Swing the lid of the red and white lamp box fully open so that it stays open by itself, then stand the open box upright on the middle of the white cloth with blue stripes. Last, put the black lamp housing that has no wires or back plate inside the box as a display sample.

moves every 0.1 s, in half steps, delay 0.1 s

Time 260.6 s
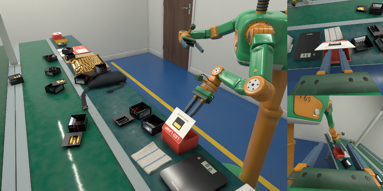C529 R566581516509507401406468489080e612573574 L537626427435568465453500588021e593579401

L460480477501500498500
L456484477
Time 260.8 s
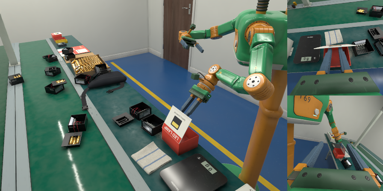C529 R566581516509507401406468489080e612573574 L532624425436568465453500588021e591576399

L455490474503500499500
L457496475
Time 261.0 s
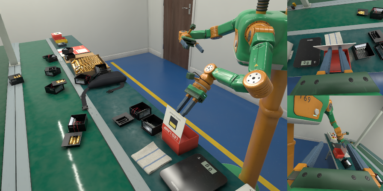C529 R566581516509507401406468489080e612573574 L527623422436569466453500588021e589573398

L462502478501500498500
L467506480
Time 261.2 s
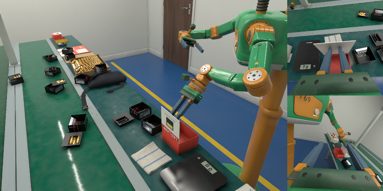C529 R566581516509507401406468489080e612573574 L522623420437570466453500588021e588572398

L466510482501500498500
L470514484
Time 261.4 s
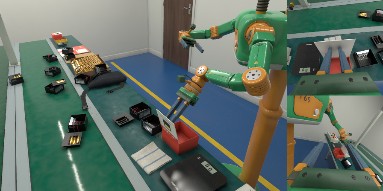C529 R566581516509507401406468489080e612573574 L518624417438571466452500588021e587573399

L474516484501500498500
L485512490
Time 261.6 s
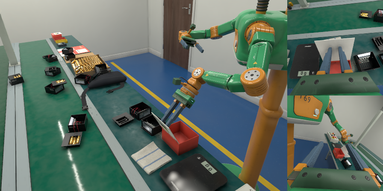C529 R566581516509507401406468489080e612573574 L515626416438571467452500588021e587573399

hold
L502500501
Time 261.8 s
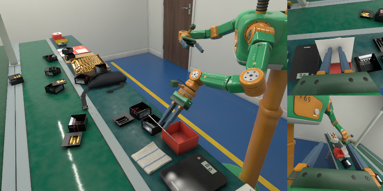C529 R566581516509507401406468489080e612573574 L514627415438571467452500588021e587573400

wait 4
L504498500
hold
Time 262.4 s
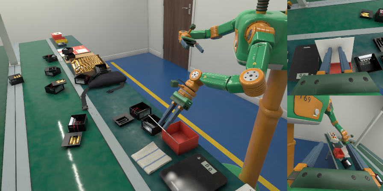C529 R566581516509507401406468489080e612573574 L514627415438571467452500588021e587573400

hold
L506502501
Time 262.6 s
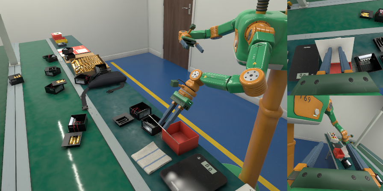C529 R566581516509507401406468489080e612573574 L515627415438571467452500588021e587573400

L523508499
L547514498
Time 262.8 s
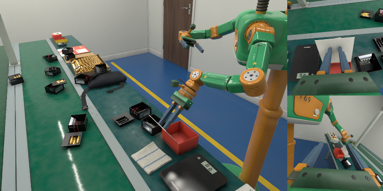C529 R566581516509507401406468489080e612573574 L515627415438571467452500588021e588573399

L570520496
L586526496
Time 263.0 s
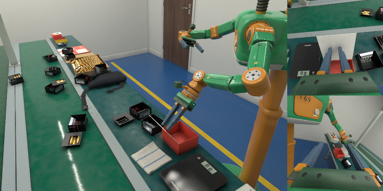C529 R566581516510507401406468489080e612573574 L521629415438571467452500588021e590570396

L590530496500500500500
L586528496
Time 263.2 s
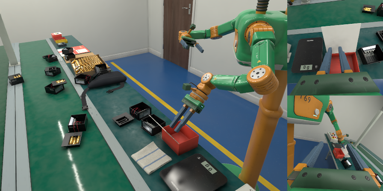C529 R566581516510507401406468489080e612573574 L531632415438571467453500588021e593568394

L568522495
L547516498
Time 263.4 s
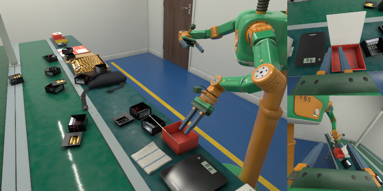C529 R566581516510507401406468489080e612573574 L540635414438571467453499588021e595567393

L525508500
L510502498
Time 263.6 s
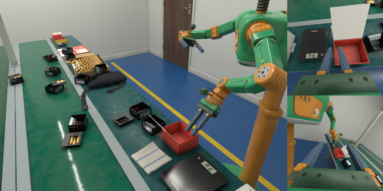C529 R566581516510507401406468489080e612573574 L544636414438571467453500588021e596567393

hold
hold
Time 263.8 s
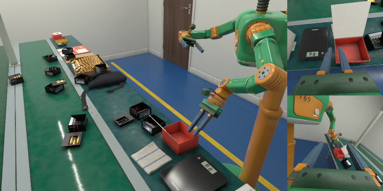C529 R566581516509507401406468489080e612573574 L544636414438571467452500588021e596567393

L496516495500502500500
L489534492502502501500
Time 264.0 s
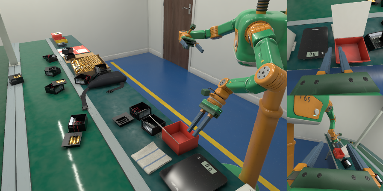C529 R566581516509507401406468489080e612573574 L544637414438571467453500588021e596567393

L487542491503502499500
L487542491
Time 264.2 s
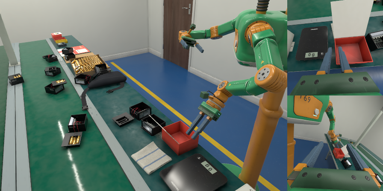C529 R566581516509507401406468489080e612573574 L542641412438571468453499588021e597570394

L489536492
L491528495
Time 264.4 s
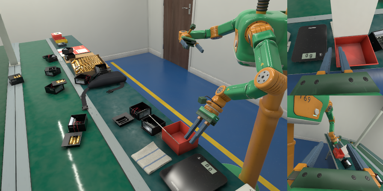C529 R566581516509508401406468489080e612573574 L540646411438572468454499589021e597573395

L496514498
hold
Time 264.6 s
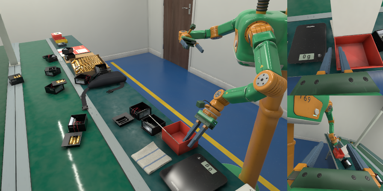C529 R566581516509508401406468489080e612573574 L539649411438572468454499589021e598574396

hold
L503500499500500500496
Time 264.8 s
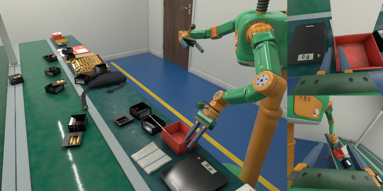C529 R566581516509507401406468489080e612573574 L539649411438572468454499589021e598574396

hold
L502500501500500500496
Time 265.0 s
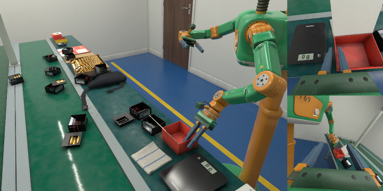C529 R566581516509507401406468489080e612573574 L539649411438572468454499589017e598574396

hold
L502498501499500502496
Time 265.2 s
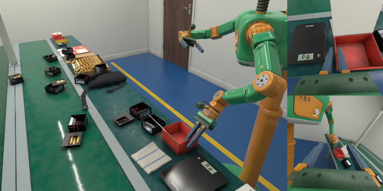C529 R566581516509507401406468489080e612573574 L539649411438572468454499589014e598574396

hold
L503500499500500500497
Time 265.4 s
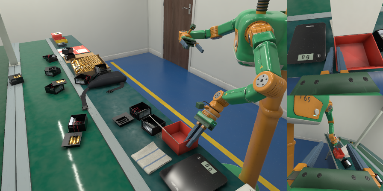C529 R566581516509507401406468489080e612573574 L539649411438571468454499589009e598574396

hold
L502500501500500500497
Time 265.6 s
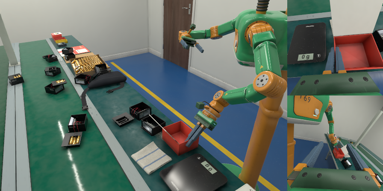C529 R566581516509507401406468489080e612573574 L539649411438572468454499589003e598574396

hold
hold
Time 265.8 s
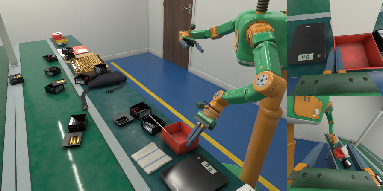C529 R566581516509507401406468489080e612573574 L539649411438572468454499589002e598574396

L502478501500500500505
L501456498
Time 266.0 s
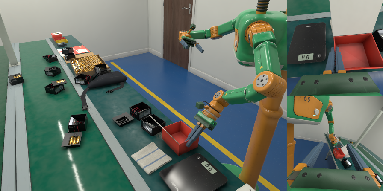C529 R566581516509507401406468489080e612573574 L539647411438572468454499589002e597573395

L492454494500498500500
L479462484500496500500
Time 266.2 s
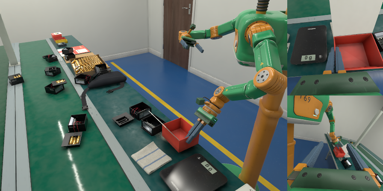C529 R566581516509507401406468489080e612573574 L538642410438572468453499588002e596568394

L459476471501494503500
L440492459499492502500
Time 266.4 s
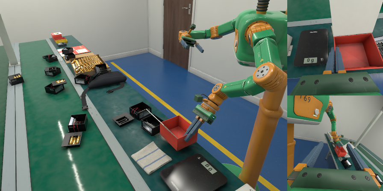C529 R566581516509507401406468489080e612573574 L534639407439572467451499587002e594566393

L429502451500490500500
L426504447500488500500
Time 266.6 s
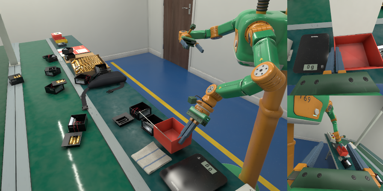C529 R566581516509507401406468489080e612573574 L526640402440572465448499586002e592567394

L426504447499488502500
L432504453499490502500
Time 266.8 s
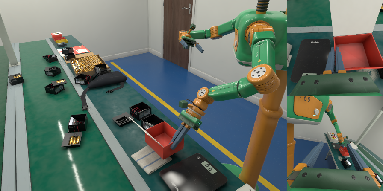C529 R566581516509508401406468489080e612573574 L517640396442572462444499583002e590571397

L448502466499494502500
L467500478501496503500
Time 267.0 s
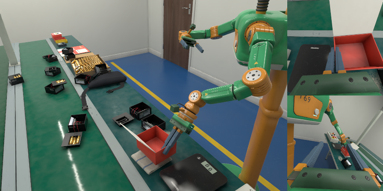C529 R566581516509508401406468489080e612573574 L511641392443572460442499581002e587573399

L485500490
hold
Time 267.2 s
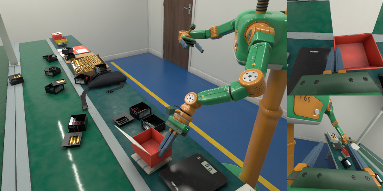C529 R566581516509508401406468489080e612573574 L509641390443572460441498581002e586574400

hold
hold
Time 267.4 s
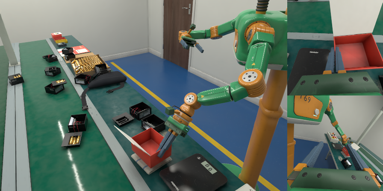C529 R566581516509508401406468489080e612573574 L509641390443572460441498581002e586574400

L502498501
L502506501
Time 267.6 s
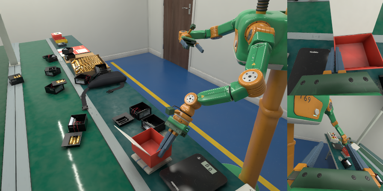C529 R566581516509507401406468489080e612573574 L509641390443572460441499581002e586574400

L501520503
L501530503
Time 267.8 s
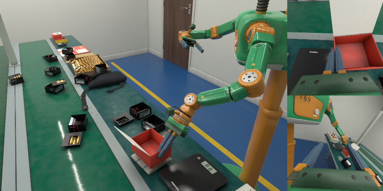C529 R566581516509507401406468489080e612573574 L508643390443572460441499581002e586576401

L501528503
L502520501
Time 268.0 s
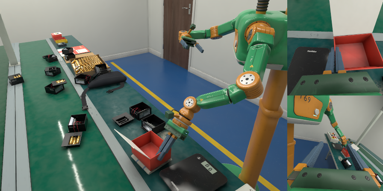C529 R566581516509508401406468489080e612573574 L508647390443572460441499581002e586578403

hold
hold
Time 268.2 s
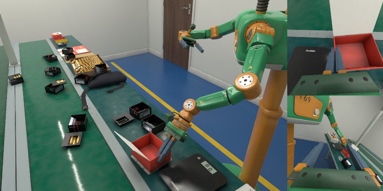C529 R566581516509507401406468489080e612573574 L508648390443572460441498581002e586579404

hold
hold
L502500501498500499520
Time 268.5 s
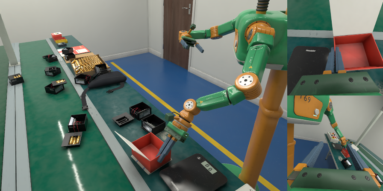C529 R566581516509507401406468489080e612573574 L508648390443572460441498581002e586579404

hold
hold
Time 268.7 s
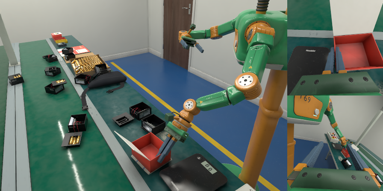C529 R566581516509507401406468489080e612573574 L508648391443571459441499581022e585579404

hold
L507486504
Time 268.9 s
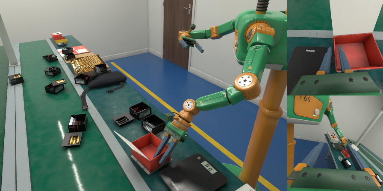C529 R566581516509507401406468489080e612573574 L508648390443572459441499581022e585579404

L513466509
L519450515
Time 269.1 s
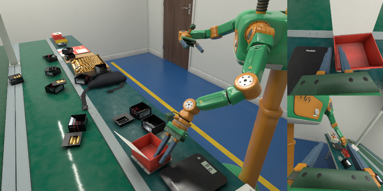C529 R566581516509507401406468489080e612573574 L509646391443572459441499581022e586577402

L523440521
L522448532
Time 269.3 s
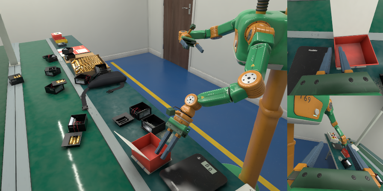C529 R566581516510507401406468489080e612573574 L511640393443571459441499581022e587572399

L518470548503498499500
L514490568504498497497
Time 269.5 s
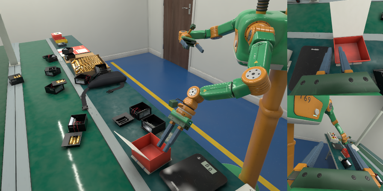C529 R566581516510507401406468489080e612573574 L513635397443572459441499581022e587571398

L512502588502500496500
L512508597502500496500
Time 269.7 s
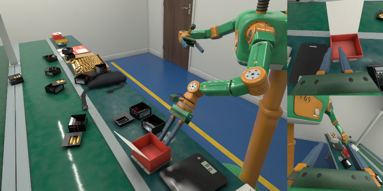C529 R566581516510507401406468489080e612573574 L514634405444573460441499580019e586575401

L513510600505500496500
L512508601505500496500
